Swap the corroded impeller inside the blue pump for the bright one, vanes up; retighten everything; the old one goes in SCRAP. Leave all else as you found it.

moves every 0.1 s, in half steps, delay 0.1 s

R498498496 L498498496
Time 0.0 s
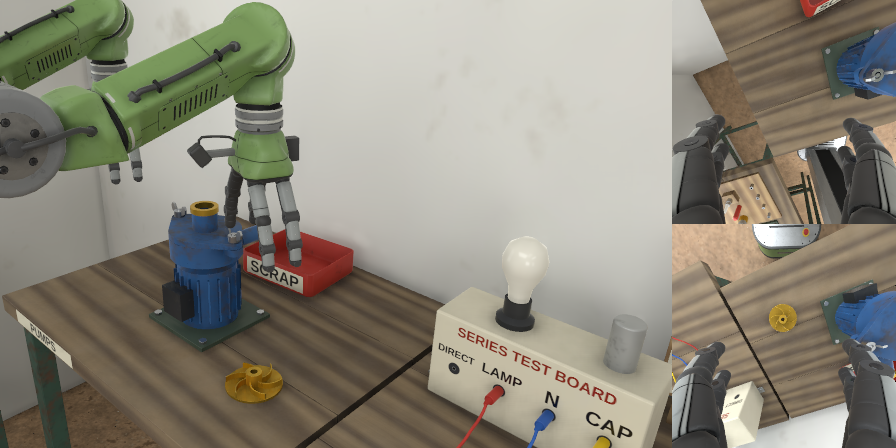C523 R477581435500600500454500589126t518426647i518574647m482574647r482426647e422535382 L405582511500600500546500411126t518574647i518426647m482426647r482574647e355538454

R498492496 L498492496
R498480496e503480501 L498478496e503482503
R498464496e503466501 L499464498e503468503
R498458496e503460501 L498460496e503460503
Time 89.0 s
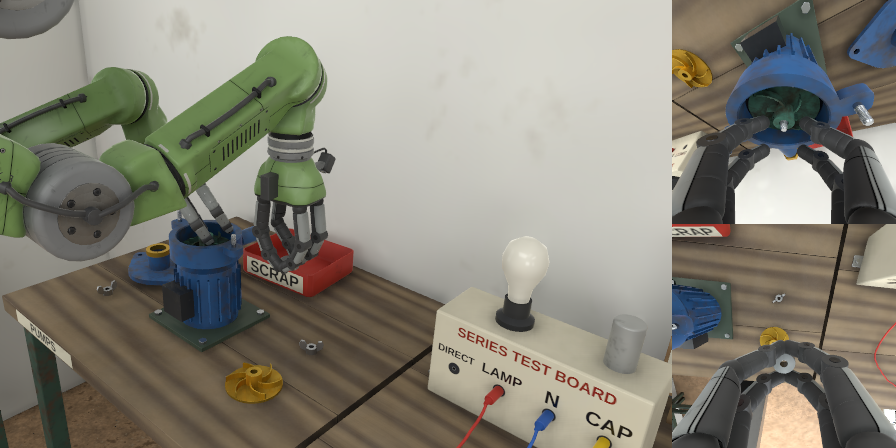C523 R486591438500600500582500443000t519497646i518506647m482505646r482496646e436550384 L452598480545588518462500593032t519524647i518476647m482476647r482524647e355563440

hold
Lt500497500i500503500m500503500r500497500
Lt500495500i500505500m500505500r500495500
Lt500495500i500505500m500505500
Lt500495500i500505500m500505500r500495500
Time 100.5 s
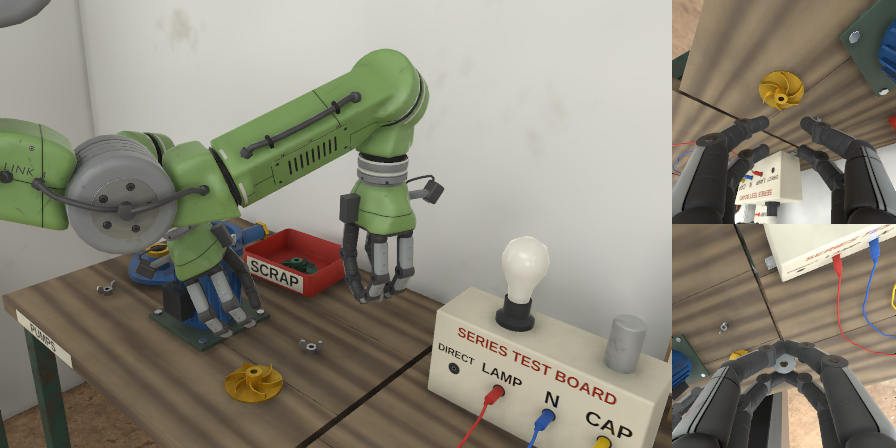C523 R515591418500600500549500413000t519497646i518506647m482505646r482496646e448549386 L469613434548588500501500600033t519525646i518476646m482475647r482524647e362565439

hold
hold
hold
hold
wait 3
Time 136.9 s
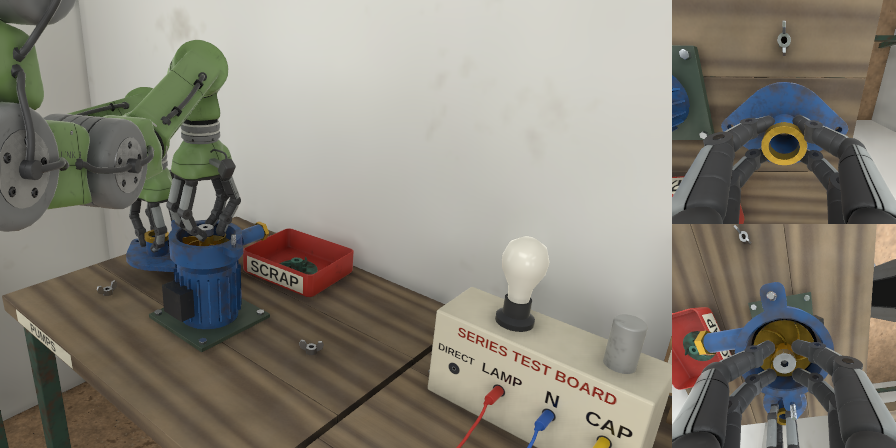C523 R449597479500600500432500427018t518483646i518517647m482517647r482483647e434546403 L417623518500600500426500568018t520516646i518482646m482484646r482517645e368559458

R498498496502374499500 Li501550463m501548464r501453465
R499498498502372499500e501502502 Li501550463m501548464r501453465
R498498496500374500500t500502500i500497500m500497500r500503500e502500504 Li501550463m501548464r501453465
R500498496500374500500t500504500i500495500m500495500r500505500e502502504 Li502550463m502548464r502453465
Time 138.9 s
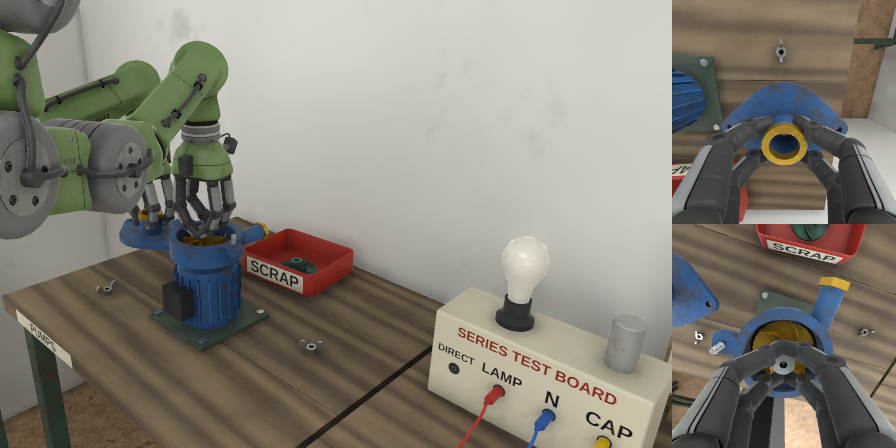C523 R449598478500600500587500450000t519496645i518502646m482503645r482497646e434549403 L414609517501600500426500568018t520516646i518482646m482484646r482517645e367555457

R499496498500628500500 L485408496500498500500i502550463m502548464r502453464
R499496498502626499500 L485410496i502550463m502548464r502453464
R499496498502626499500 L487418495i502550462m503548463r503453464
R499496498500626500500 L488430497499500498500i503550462m503548463r503453464
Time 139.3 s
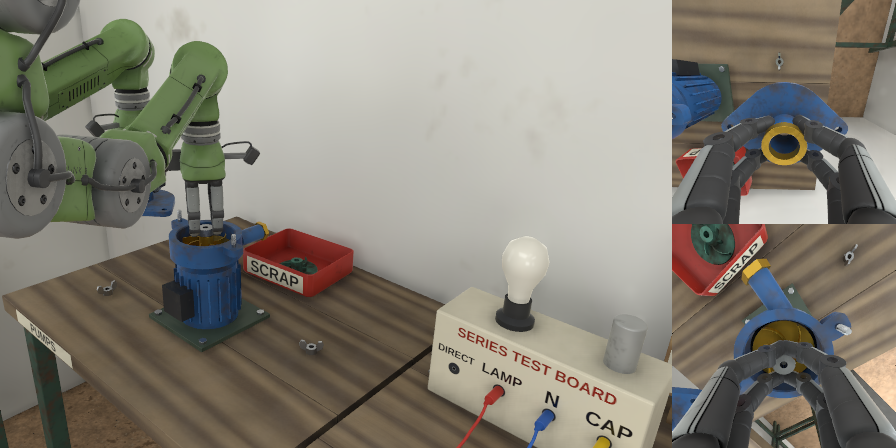C523 R449598478500600500516500401000t519497645i518503646m482503646r482496646e435553404 L411592517501600500426501567018t520516646i518482646m482484646r482517645e366547456

R499496498500626500500 L492456497t496465478i503550462m503548463r503453464
R499498498500626500500r500547456 L497476497500500500500i503550463m503548464r503453464
R499498498500628500500e502506504 L498490496i503550463m503548464r503453464
R501498497500628500500i500453456 Li503550462m503548463r503453464
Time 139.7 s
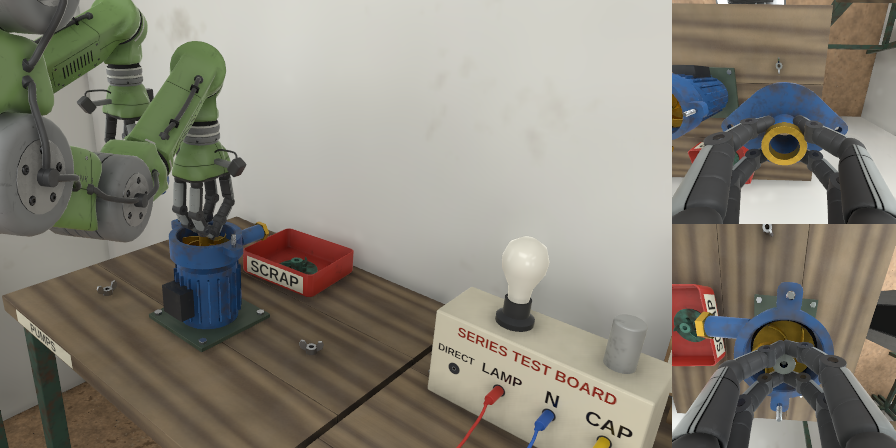C523 R449598478500600500433500425000t519497645i518504646m482503645r482496646e435558406 L409584517502600499426502567018t520517646i518482646m482484646r482517645e365543457

R501498497500626500500t500531477e500494500 Li503550462m503548463r503453464e505520506
R499498498500626500500 Li503550462m503548463r503453464
R499498498500626500500i500452455e501498502 Li503550462m503548463r503453464
R499498498500628500500e501498502 Li503550462m503548463r503453464
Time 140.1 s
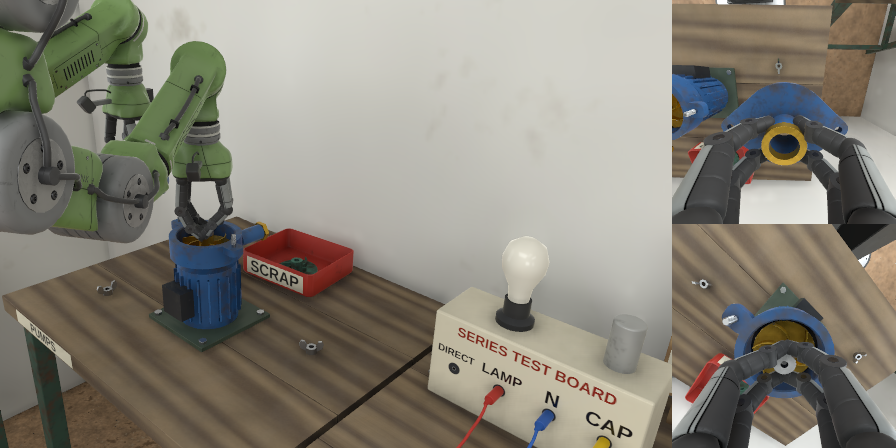C523 R449598478500600500400500505000t519499643i518505647m482503646r482496646e435558406 L410584517502600500426502567018t520517646i518482646m482484646r482517645e366545457

R498498496500626500500i500452454e500496500 Li503550463m503548464r503453464
R499498498500626500500e501500502 Li503550463m503548464r503453464
R499498498500626500500m500455458e501500502 Li503550463m503548464r503453464
R500498496502628499500e500500500 Li503550463m503548464r503453464
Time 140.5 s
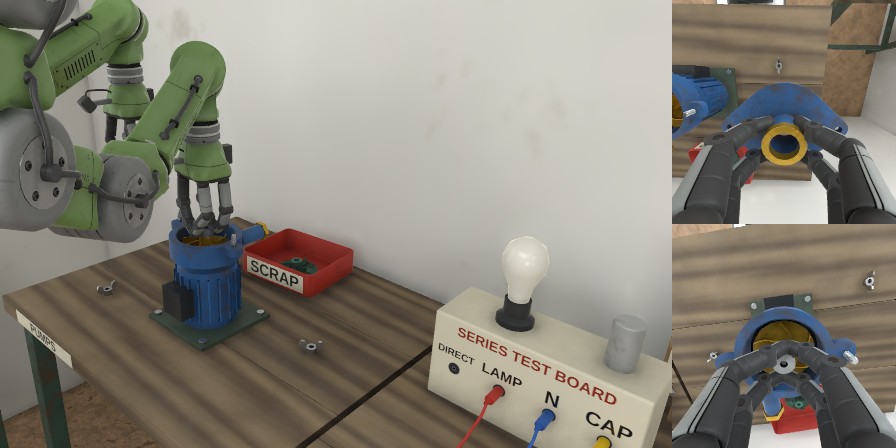C523 R449598478500600500441500581000t519499643i518506648m482502645r482495647e435558406 L410584517502600500426501567018t520517646i518482646m482484646r482517645e366545457

R500498496502626499500 Li503550463m503548464r503453464
R498498496500626500500t499529478i500451454m500455459r500547456e502504504 Li503550463m503548464r503453464
R498498496501628502500t499520486i500461469m500465473r500538470 Li503550463m503548464r503453464
R498498496501612502500t499501498i500486490m500491493r500512491 Li503550463m503548464r503453464
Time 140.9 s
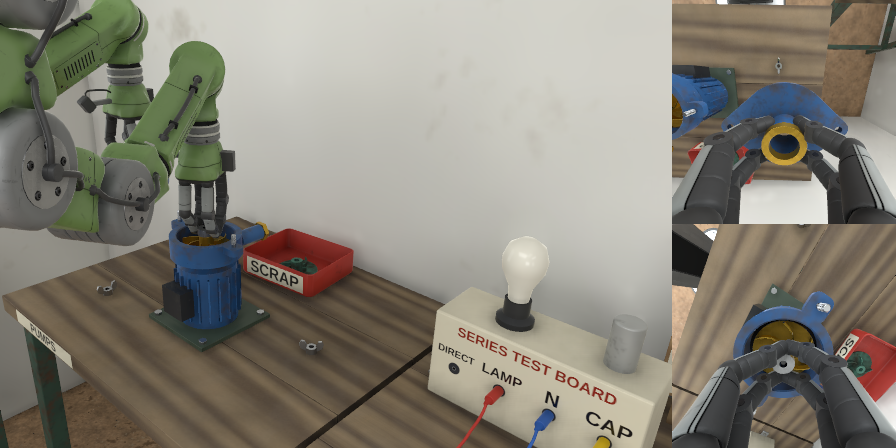C523 R449598479500600500526500597000t520499643i518506648m482502645r482495647e435559406 L410584517501600499426502567018t520517646i518482646m482484646r482517645e366545457

R498498496502532499500t499486503i500508498m500512501r500492499 Li503550463m503548464r503453464
R498498496500442500500t499486503i500511499m500514501r500489499 Li503550463m503548464r503453464
R498498496500392500500m500512502 Li503550463m503548464r503453464
R500498496500382500500t500495501r500493501 Lt496465479i503550463m503548464r503453464
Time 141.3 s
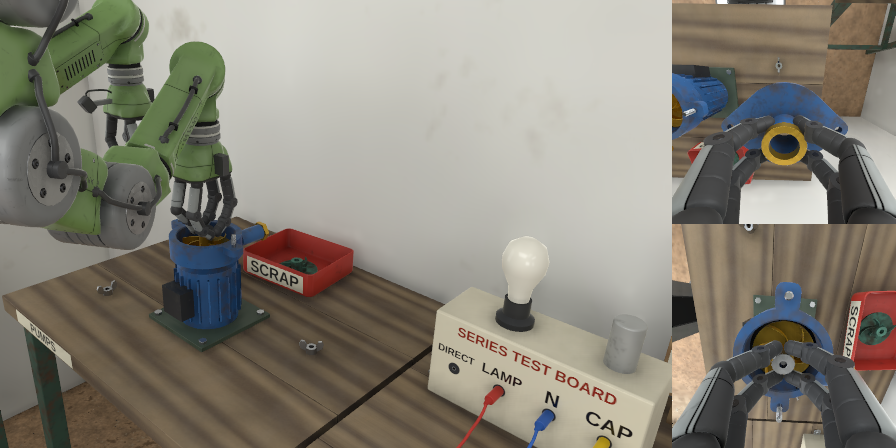C523 R449598479500600500551500586006t519488645i518511645m482510645r482489646e435560406 L410584517501600499426501567018t520517646i518482646m482484646r482517645e366545457

R500498496502382499500r500498501 Li503550463m503548464r503453464
R500498496500382500500 L501492497i503550463m503548464r503453464
R501498497500382500500 Li503550463m503548464r503453464
R501498497500384500500 Li503550463m504548464r503453464
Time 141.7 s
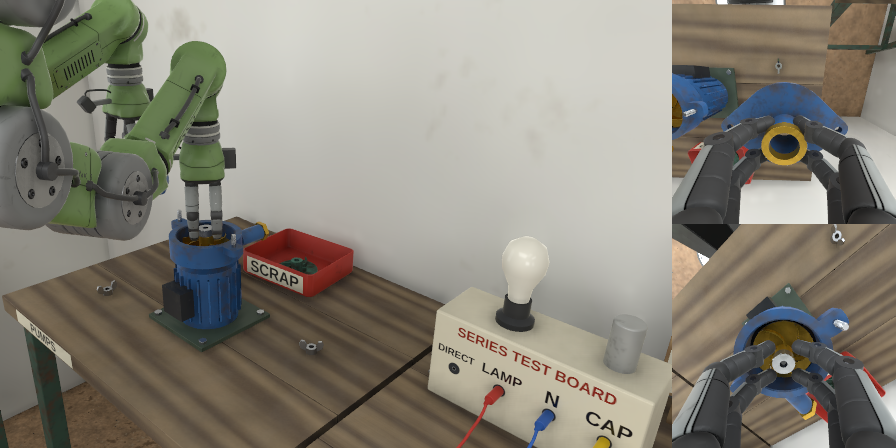C523 R449598478500600500480500598018t518483646i518517646m482516646r482483647e435556405 L409584517502600499426502567018t520517646i518482646m482484646r482517645e366545457

R498498496502384499500 Li504550463m504548464r504453464
R498500496502382499500 Li504550463m504548464r504453464
R498498496500382500500 Li504550463m504548464r504453464
R500498496499382498500 Li504550463m504548464r504453464
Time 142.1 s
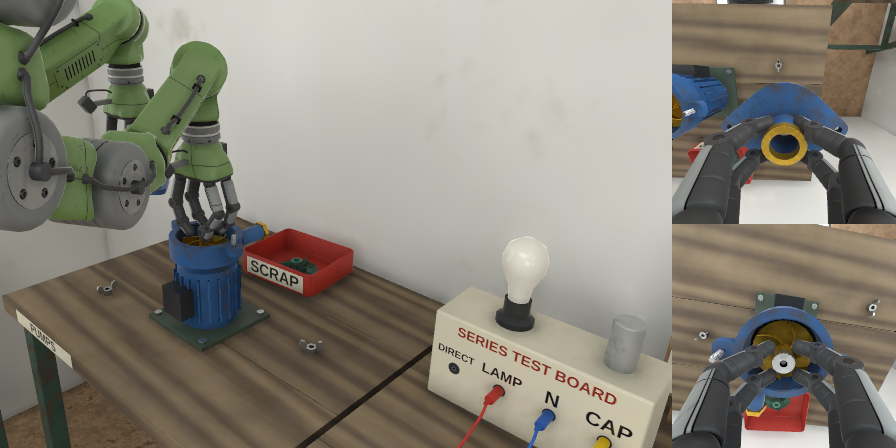C523 R449598479500600501410500543018t519483646i518517646m482517646r482483647e435553404 L410584517502600499426502567018t520517646i518482646m482484646r482517645e366545457

R500498496500382500500 Li504550463m504548464r504453464
R498498496500384500500 Li504550463m504548464r504453464
R500498496500384500500 Li504550463m504548464r504453464
R500498496502382499500 Li504550462m504548463r504453463
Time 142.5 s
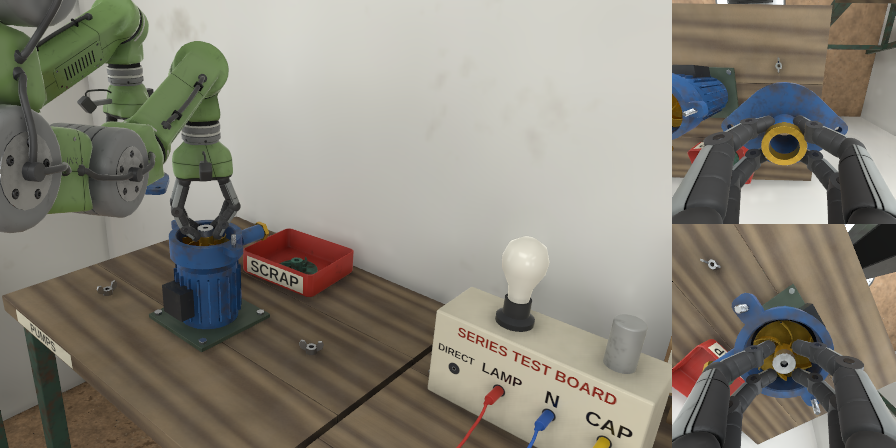C523 R449598478500600500404500472018t519483646i518517646m482517646r482483647e435549404 L410584517502600499426502567018t520517646i518482646m482484646r482517645e366545457

R501498497502382499500 Li504550462m504548463r504453463
R498498496500382500500t500502500i500498500m500498500r500503500 Li504550463m504548464r504453464
R498498496500382500500t500504500i500496500m500496500r500506500e502496504 Li504550463m504548464r504453464
R498498496500382500500t500504500i500496500m500496500 Li504550462m504548463r504453463
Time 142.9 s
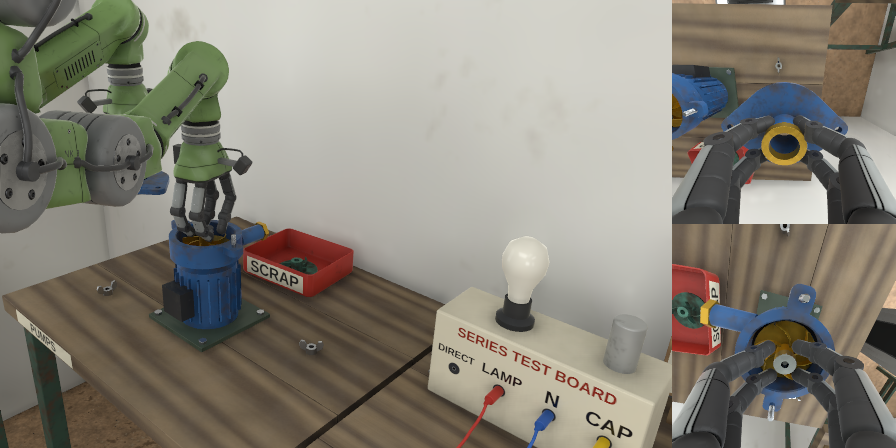C523 R449598479500600500466500406017t519484646i518517646m482516646r482484647e434545403 L410584517502600499426502567018t520517646i518482646m482484646r482517645e366545457

R501498497502384499500t500504500i500495500m500496500r500506500e501508502 Li504550462m504548463r504453463e502494504
R501496497502382499500t500504500i500495500m500496500r500506500 Li504550462m504548463r504453463
R500500496500382500500t500504500i500495500m500496500r500506500 Li504550462m504548463r504453463
R498498496500390500500t500504500i500495500m500495500r500506499 Li504550462m504548463r504453463
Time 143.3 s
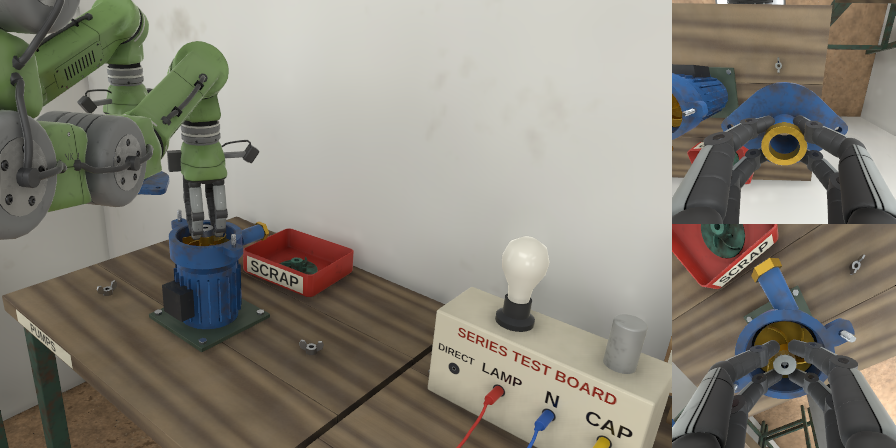C523 R449598479500600500546500411007t519489646i518512647m482512646r482490647e434546403 L410584517501600499426501567018t520517646i518482646m482484646r482517645e366545457

R500500496500428500500t500504500i500495500m500495500r500502499 Li504550462m504548463r504453463
R500498496t500504500i500495500m500501500r500500499 Li504550462m504548463r504453463
Rt500504498i500493497m500493497r500509496 Li504550462m504548463r504453463
Rt500516492i500477487m500477488r500526487 Li504550462m504548463r504453463
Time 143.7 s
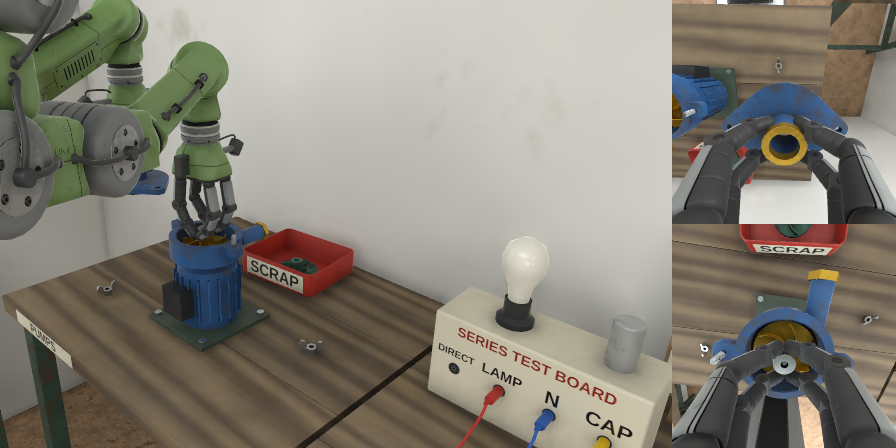C523 R449598478500600500584500446000t519493647i518508647m482507647r482493647e434543403 L409584517502600499426502567018t520517646i518482646m482484646r482517645e366545457

Rt500524485i500465475m500465477r500537475 Li504550462m504548463r504453463
Rt500526483i500463473m500464474r500538472 Li504550462m504548463r504453463
Rt500523485i500466475 Li504550462m504548463r504453463
Rm500466476r500536474 L499490494i504550462m504548463r504453463
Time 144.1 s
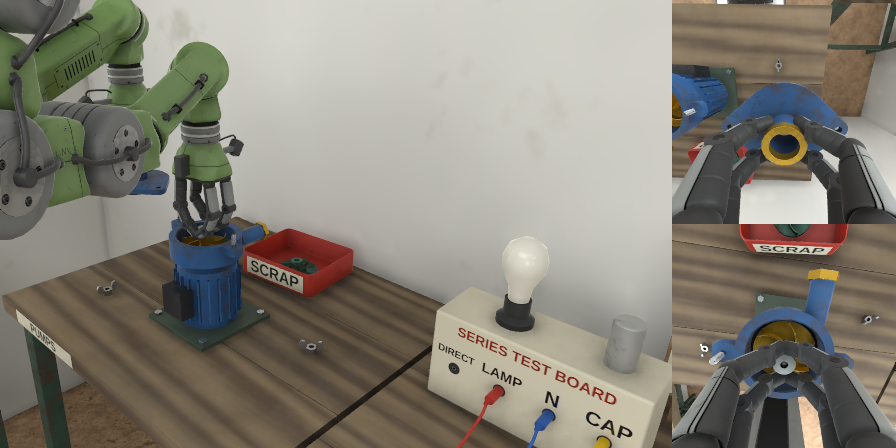C523 R449598478500600500584500446000t519497645i518504645m482504645r482497645e434543403 L410584517501600499426502567018t520517646i518482646m482484646r482517645e366545457

Li504550462m504548463r504453463
Li504550462m504548463r504453463
Rm500465475 Li504550462m504548463r504453463
Rr500536473 Li504550462m504548463r504453463
R501496497500524500500t499523485 Li504550462m504548463r504453463
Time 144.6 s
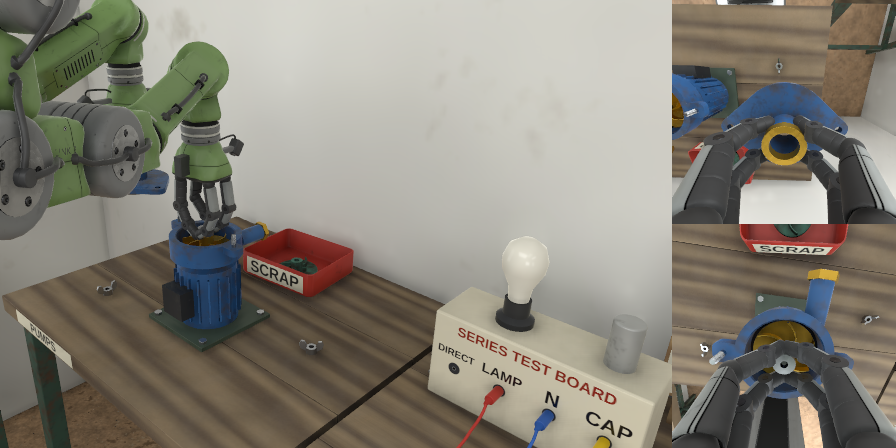C523 R449598478500600500584500446000t519497645i518504645m482504645r482497646e434543403 L410584517502600499426501567018t520517646i518482646m482484646r482517645e366545457

R501496497500568500500 Li504550462m505548463r504453463
R501496497502602499500 Li504550462m505548463r504453463
R501496497502616499500t499526482i500462470m500462471r500540468 Li505550462m505548463r504453463
R501496497500618500500t499529479i500459465m500459466r500543462 Li505550462m505548463r505453463
